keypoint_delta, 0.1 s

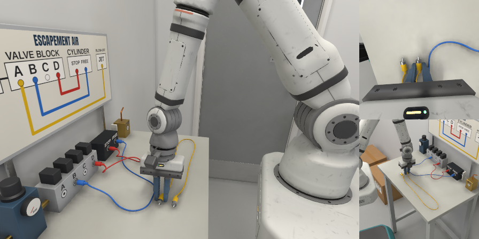R -36 405 457, -2 99 -11, -99 0 16, 12. Base. Camera 418, 1 36 93, 100 -4 0

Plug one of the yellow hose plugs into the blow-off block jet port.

R500488500488500502512500498 B500500500
